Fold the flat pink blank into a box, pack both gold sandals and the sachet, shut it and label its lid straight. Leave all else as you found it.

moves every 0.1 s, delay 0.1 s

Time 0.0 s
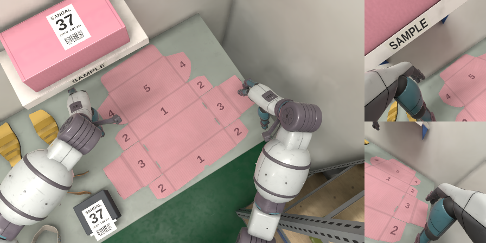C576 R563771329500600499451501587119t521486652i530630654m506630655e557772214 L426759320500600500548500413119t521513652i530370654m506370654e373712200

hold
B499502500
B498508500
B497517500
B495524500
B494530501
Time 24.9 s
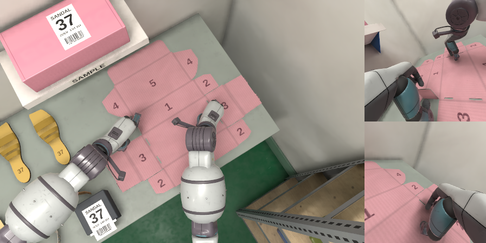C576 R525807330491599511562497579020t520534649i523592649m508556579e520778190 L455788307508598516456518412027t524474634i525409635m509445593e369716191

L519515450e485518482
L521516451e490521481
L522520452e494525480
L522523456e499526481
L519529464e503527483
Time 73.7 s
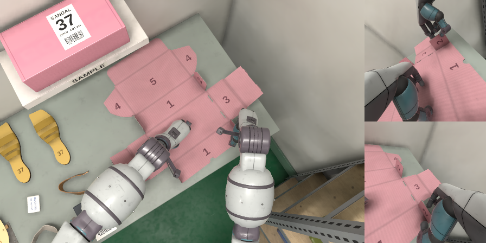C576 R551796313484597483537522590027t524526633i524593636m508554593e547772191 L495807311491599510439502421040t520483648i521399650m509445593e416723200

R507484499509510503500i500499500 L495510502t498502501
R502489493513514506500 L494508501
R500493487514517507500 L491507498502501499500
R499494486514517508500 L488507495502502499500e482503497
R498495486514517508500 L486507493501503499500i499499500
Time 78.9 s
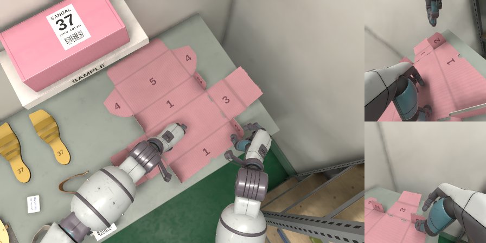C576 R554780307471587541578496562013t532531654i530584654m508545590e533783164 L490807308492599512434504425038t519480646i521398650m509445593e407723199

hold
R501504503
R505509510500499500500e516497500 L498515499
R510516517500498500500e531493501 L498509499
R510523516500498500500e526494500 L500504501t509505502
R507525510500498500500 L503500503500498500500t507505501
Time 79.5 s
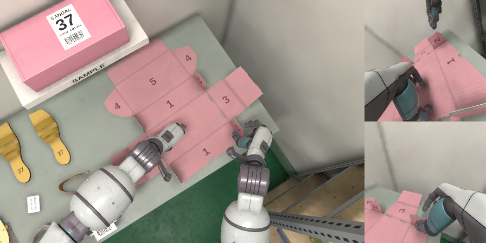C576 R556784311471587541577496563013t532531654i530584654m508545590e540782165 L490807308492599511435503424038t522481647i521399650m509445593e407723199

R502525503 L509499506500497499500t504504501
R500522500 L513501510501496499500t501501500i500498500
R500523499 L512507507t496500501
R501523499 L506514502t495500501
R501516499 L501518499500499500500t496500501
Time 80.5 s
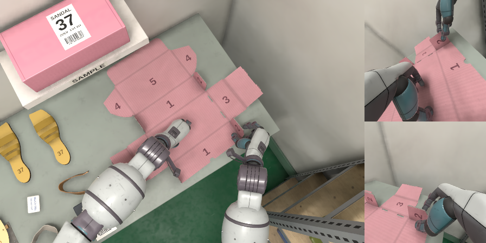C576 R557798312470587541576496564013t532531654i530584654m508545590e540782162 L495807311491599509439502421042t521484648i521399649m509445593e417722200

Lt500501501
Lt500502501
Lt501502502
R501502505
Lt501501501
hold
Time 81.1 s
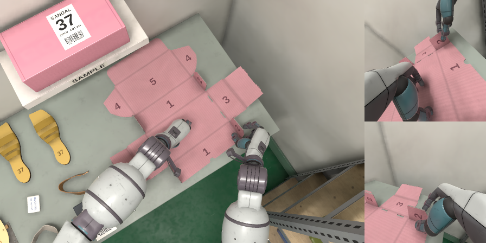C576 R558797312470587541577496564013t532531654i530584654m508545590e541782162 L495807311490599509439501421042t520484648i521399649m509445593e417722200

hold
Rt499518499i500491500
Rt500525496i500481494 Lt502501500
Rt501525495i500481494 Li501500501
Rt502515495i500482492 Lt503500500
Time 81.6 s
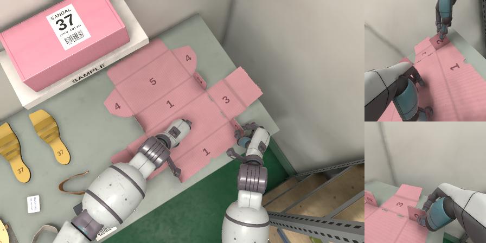C576 R558797312470587541577496564000t531549652i530570651m508545590e541782162 L495807311491599509439501421042t520485648i521399649m509445593e417722200

Rt502517494i500483492
Rt502524489i499483491 Lt504499500
Rt502531485i499483491 Lt504498500
Rt502533482
Rt503533480
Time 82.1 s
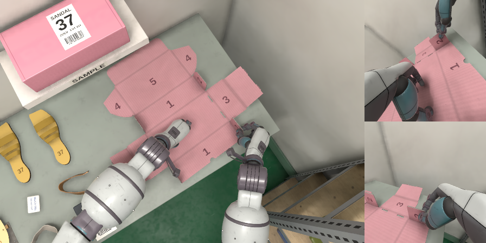C576 R557797312470587541576496564000t532553651i531570651m508545590e541782162 L495807311491599510438502421042t521484647i522399650m509445593e417723200

Rt503533481 Lt503498500i500500501
hold
Lt504497500
R500502504
R499501505
R498499507
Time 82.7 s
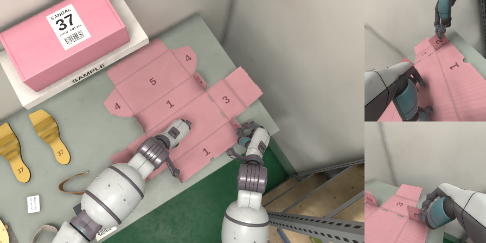C576 R557797312471587540577496564000t534555650i534572651m508545590e540782162 L495807311491599510438502422041t521483648i522398650m509445593e416723200

R497497509 Lt504497499
R496497510
R496496510 Li500501501
R495494511499500500500
R493493513494500496500 Li501503501
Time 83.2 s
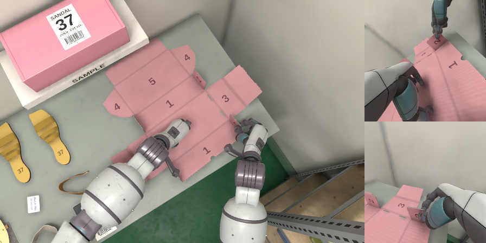C576 R555795315471587540577496564000t534555650i534572651m508545590e539782166 L495807311491599510438503422041t522483647i521397650m509445593e416723200

R491492515488500491500 Li501503500
R490492517484499489500 Lt502498500i501504500
R490494517483499488500e507486543 Li501505500
R490494517483500488500e505484543
R489497517484500489500e501484541 Lt501499500i502506500
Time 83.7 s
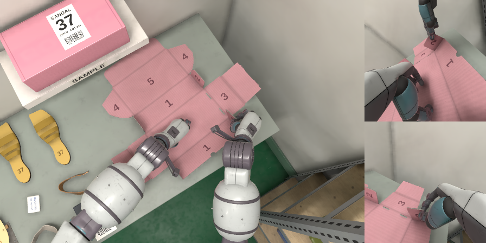C576 R552792320483596524576498565000t533556650i534573651m508545590e540778182 L494807312491599510438503421040t523481647i521396650m509445593e416723200

R488501518489500493500 Lt501499500i502507500
R488505519 Li502508500
R487508519498499500500 Lt500499500
R487511519 Li502509500
R488514518 Lt501500500
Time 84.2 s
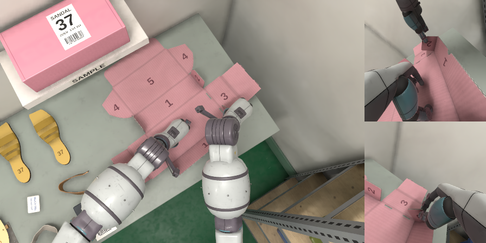C576 R547790327496600506576499565000t533556650i534573651m508545590e538772197 L494807311491599510439503421040t522481646i521396650m509445593e417723200

R489516516 Li502510500
R491517514
R493517511 Li502510501
R495517509 Li502511501
R496516508 Li502511500
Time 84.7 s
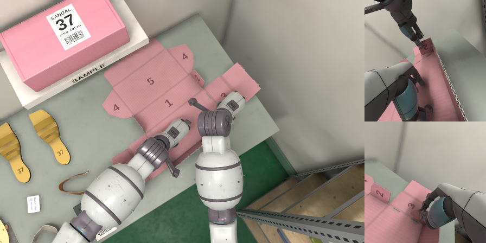C576 R542793334497600506576499565000t533558649i534574652m508545590e534770202 L495807311492599511439503421040t521481646i521397650m509445593e417723200

R497515506
hold
R500512502 Lt502500501i503511500
hold
R501511502
R501511505 Li503511499
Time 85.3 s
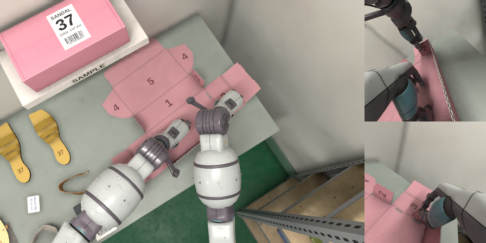C576 R541794335496600507576498565000t534558649i535574652m508545590e533770203 L495807311492599511439504421039t521481646i521399650m509445593e416723200

R501510507
R499512509
R497514509 Lt502500501i502507500
R495515509 Li501506500
R495515508 Lt501500500i501505500
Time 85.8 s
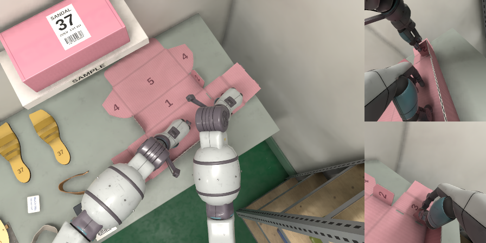C576 R540796338496600506576499565000t534558649i534574652m508545590e533769205 L495807311491599510438503421037t521481647i522403649m509445593e417723200

R496513506
Lt500499501i501503501
hold
Li501502501
Rt502504497i499497497 Li501501501
Rt506484501i500509499 Lt499498501i501500501
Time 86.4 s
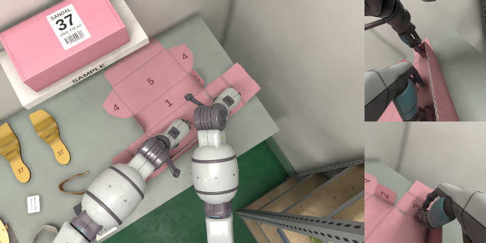C576 R539797339496600506576499565000t534558649i534575652m508545590e532769206 L495807311492599511439503421037t520482646i522403649m509445593e416723200

Rt510484500i500509499 Lt499498500i501499501
R500508503t511483500i500509499
R500511502t500485501i502508499 Lt499497500i501498501
Rt494493502i502504500 Li501497501
Rt492499502i501501501m500501502 Lt498498500
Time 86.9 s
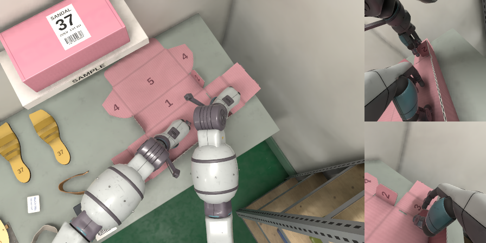C576 R539797339496600506576499565009t543536650i535587650m508544589e531769206 L495807311492599511439503421037t520481646i522402649m509445593e416723200

Li501497501
R501510502m500501504 Li501497501
Rt499501500 Li501496501
Rm500500504
Lt499498501i501495502
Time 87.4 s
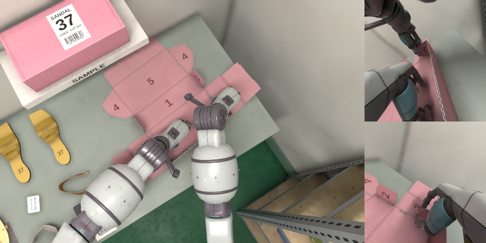C576 R539797339496600506576499565008t536537651i536587651m508545591e531769206 L495807311492599511439504421037t520480646i522401649m509445593e416723200

Rm500500502
R499509504m500500501 Li500494502
R490498516499499500500m500500499
R480485529499497500500m500500498 Li500493501
R473477537499497500500m500500497 Li501492501
R472481538499498500500t497497501i497498502m500500499e485477535 Lt499497500
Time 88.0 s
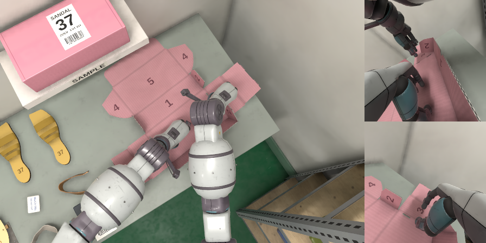C576 R535793344496600506575499567008t536537651i536587651m508544591e529766211 L495807311492599511439504421037t519481646i522402650m509445593e415723200

R472490538499498500500t497495502i496496502 Li500491501
R473498539498499499500t497495502i496496502m500500501 Lt499497500i500491501
R472504540t498496502i497499502 Li500491501
R474508538499500499500 Li500490501
R481516527i499500501
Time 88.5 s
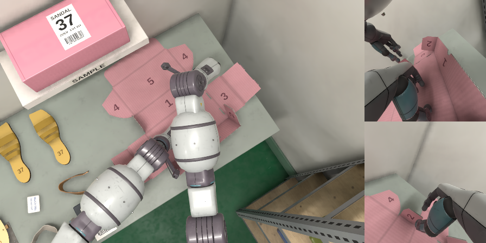C576 R520786362497600504573500568012t533532653i531584654m508544590e518752230 L495807311492599511439504421037t520480646i522401649m509445593e415723200

R490523515t499500500
R498529507 Li500489502
R501527505500500500500
R501520504 Lt499497501
Li500488501
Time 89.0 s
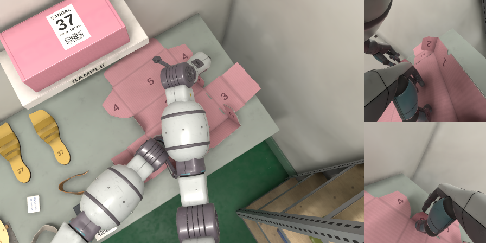C576 R514793369498600503573500568013t531531654i530584655m508544590e512747235 L495807311492599511439504421037t520480645i522401649m509445593e415724199

Li500487501
hold
Li500486501
hold
R501507503
R502508503
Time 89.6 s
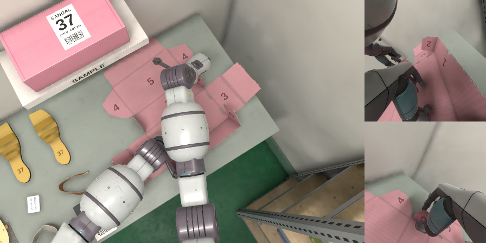C576 R514796369498600503573499568013t531531654i530584655m508544590e512747235 L495807311492599511439504421037t519480646i522399650m509445593e415723199

R502509504 Lt499496500
hold
hold
hold
Rt500506500i500494500 Lt500498501
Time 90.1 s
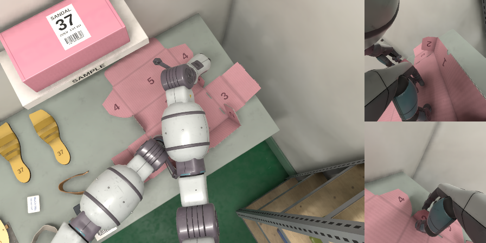C576 R514797369498600503573499568013t531531654i530584655m508544590e512747235 L495807311493599512439505421037t519479645i521398650m509445593e415724199

R501506503t500524496i500481494
Rt500524496i500481494
Rt501521495i500482493
Rt502516495i500483491 Lt500499501
Rt502525491i499483491 Li500490501
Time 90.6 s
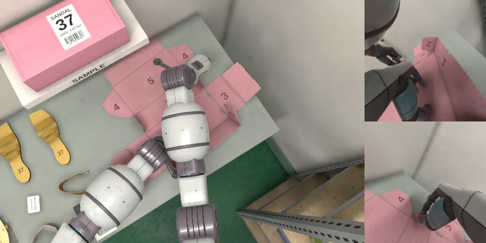C576 R515797369498600503573499568000t531550652i531568651m508544590e512747235 L495807311493599512439505421037t519479645i521398650m509445593e415724199

Rt502527489i498483491 Lt501499501
Rt501530486
Rt503533482
Rt504534480
hold
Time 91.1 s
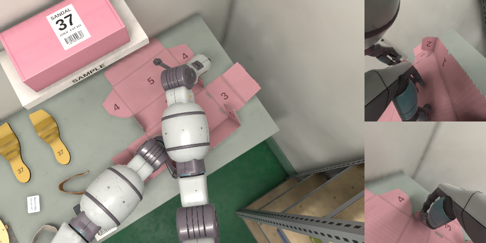C576 R515797369498600503573499568000t532555651i531571651m508544590e512747235 L495807311493599512438505421037t519479645i521398650m509445593e415724199

Lt501500502i500491501
hold
hold
R502503502
R503501500 Lt502500501
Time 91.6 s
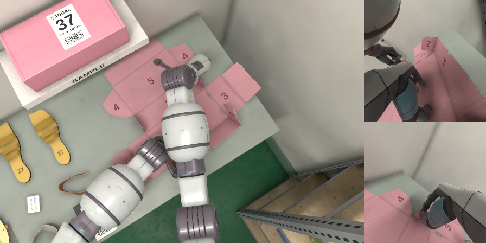C576 R515797369498600503573499568000t532556650i531573651m508544590e513747235 L495807311492599511438504421037t519479646i521398650m509445593e415723199

R505499498500499501500 Li500491501
R506498497
R507497496500500501500
R507497494501501501500
R509498492 Li500492501
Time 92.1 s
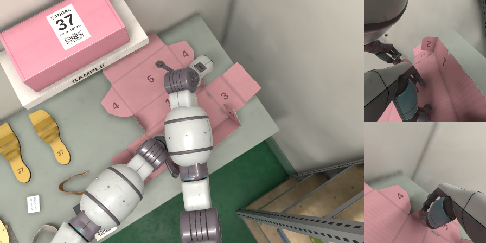C576 R517794366497600505573499569000t533556650i531573652m508544590e515750232 L495807311493599512438505421037t520479645i522398650m509445593e415723199

R511498490500500501500 Lt502501502
R513499488500500502500
R514501486501500502500
R515505485501500502500
R515509484502500503500
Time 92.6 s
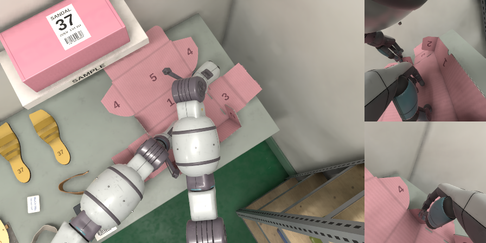C576 R521791360494599509573499569000t534558649i532575652m508544590e519757225 L495807311493599511438504422037t520480646i522398650m509445593e415723200

R515512484504500504500 Lt501501501
R515515483505500505500 Li498493500
R514518483505501506500
R512519485505501507500 Lt502502502
R510520488504500506500e511514475 Lt502503502i499494501
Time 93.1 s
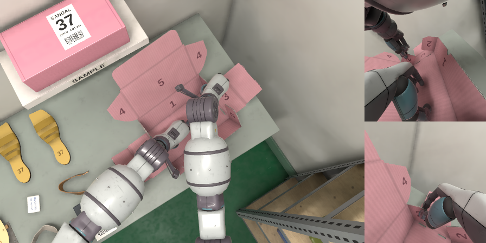C576 R527792351485597521573497568000t535560648i532576652m508544590e526766211 L495807311493599511438504422037t519478645i521397649m509445593e416723199

R509520490503500505500 Li499495501
R507519492501500503500 Lt502504502
R505518494500500502500 Lt503503502
R504518497499500502500 Lt503503502
R503517499 Li500495501
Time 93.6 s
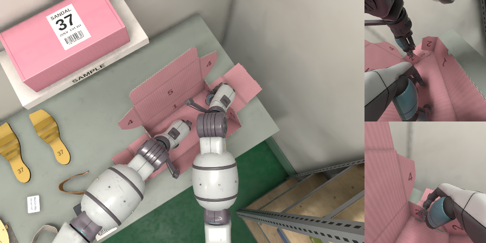C576 R531796346479594528573496568000t535560648i532576652m508544590e530772201 L495807311492599511438504422037t519479645i521398649m509445593e416723199

R502515501
Li500495502
Lt503504502
hold
R499512503496500500500 L496522503i499495501
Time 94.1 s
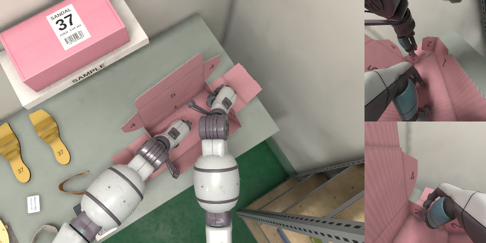C576 R532797345478593529573496568000t535560648i532576652m508544590e530773199 L495807311493599512438505422037t519480646i521399650m509445593e416723199

R500511504492499499500 Lt503503502
R500510506487499499500 L496521503
R501509508485499499500 L496517504i500495501
R500509507485499499500 L496511504
R500510505489499499500 L497500505499498501500
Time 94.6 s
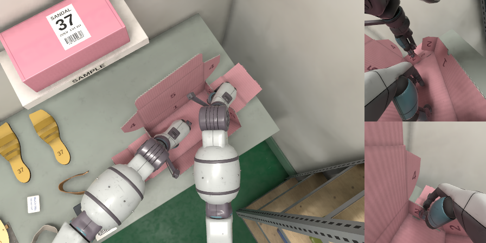C576 R532796346479596518573503568000t534560648i532577653m508544590e530769205 L495807311492599512438504422037t519480646i522399650m509445593e416723200

L498487506500497501500t502504501i499495500e493491505
R498511501 L500473504i499499499e488485507
L501465500t500503501i500504499
L501460493501502501500
L501458486501505503500i501503500
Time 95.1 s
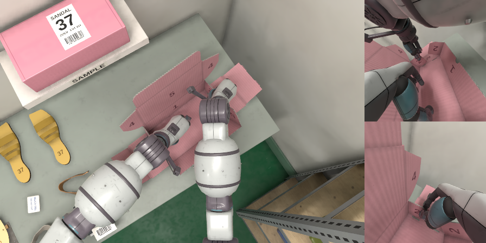C576 R532795347480597511572507569000t534560648i532577653m508544590e530767210 L495794312491599512440504420043t522484648i521396650m509445593e410718202

L499461478502506504500e467482503
L497468471503506505500i500501500
L494480462505506507500
L492490454507507509500e464507488
L491497448507507509500e466519483
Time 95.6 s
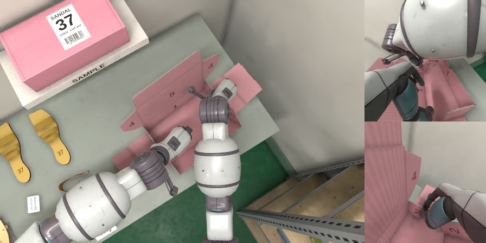C576 R533795347480597511572507569000t534560648i532577653m508544590e530767210 L493775298483596522431504427043t522485648i521399650m509445593e393711202

L491499450507506509500e472524481
L494501468504503506500e484517487
L498503488501501503500e496507494
hold
hold
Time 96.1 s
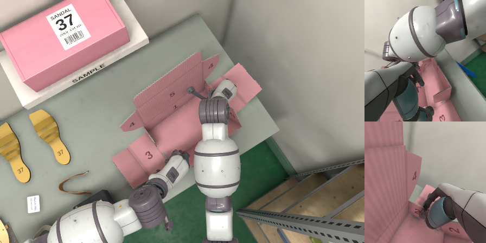C576 R532795347480597511572507569000t534560648i532577653m508544590e530767210 L489773281475591533426504433043t522485648i521399650m509445593e381719195

hold
hold
L500503502
L500504502
hold
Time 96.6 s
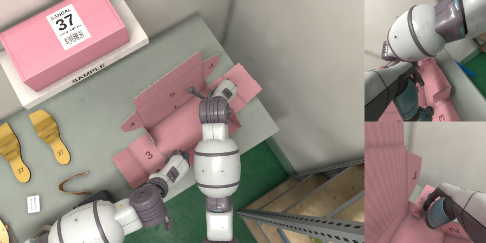C576 R533796347480597511572507569000t534560648i532577653m508544590e530767209 L489774281474591532426503433043t522485648i521399650m509445593e381718195

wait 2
Li500499500
Lt500506503i499493503
Lt503514505i499483505
Lt501521504i500477503
Lt500519501i501482499
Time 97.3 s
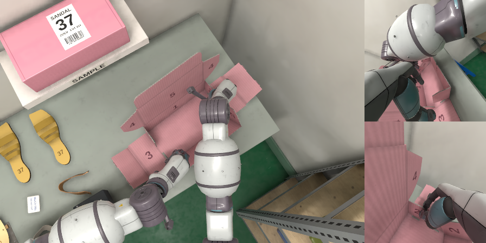C576 R533796347480597511572507569000t534560648i532577653m508544590e530767209 L489774281475591532426503433060t523496653i520385654m509445593e381719195

Lt501515499i501490498
Lt499508499i501496499
Lt498503499
hold
hold
